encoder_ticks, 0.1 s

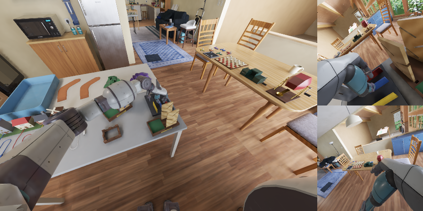R joints -14 55 86 138 71 -99 90, 338 -593 608, 73 31 -61, 36 -93 -5, 119, tips 21 -14 152, 30 130 154, 6 130 155. L joints 68 24 -70 80 74 -52 -30, 738 -74 98, 9 -3 -100, -27 96 -5, 18, tips 21 -39 153, 30 -77 155, 5 -78 154. Torso joints 554. Base. Head -4 48. Camera 126 -6 732, 66 -5 -75, -8 -100 0
1887,2679,3022,3616,2855,919,3069,119,21,-14,152,30,130,154,6,130,155,2819,2317,1253,2956,2895,1459,1709,18,21,-39,153,30,-77,155,5,-78,154,554,0,0,2048,1999,2598

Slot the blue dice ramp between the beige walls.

1887,2679,3022,3616,2855,919,3069,119,21,-14,152,30,130,154,6,130,155,2813,2312,1248,2949,2883,1465,1714,18,21,-38,153,30,-78,154,5,-78,154,554,0,0,2048,1998,2598
